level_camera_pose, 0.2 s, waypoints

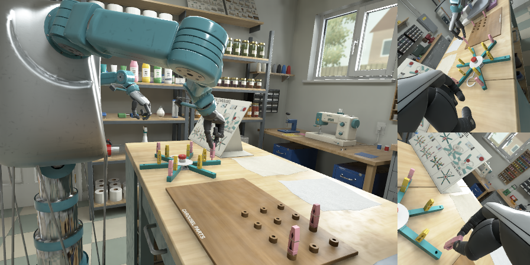R 63 191 807, 2 100 3, 70 -4 71, 0, tips 15 35 123, 17 56 125, 7 45 63. L -262 163 1092, 0 100 0, -93 0 37, 6, tips 17 -31 107, 18 -62 108, 6 -44 74. Base. Camera 316, 1 19 98, 100 -5 0
R516548452502600503570496571000t500500500i500500500m500500500 L434541523500600500407500537006t500500500i500500500m500500500 B500500500

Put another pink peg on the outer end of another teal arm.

R516557452502600503570496571001t502515495i502485494 L435541523500600500407500537007t500500499m500500499
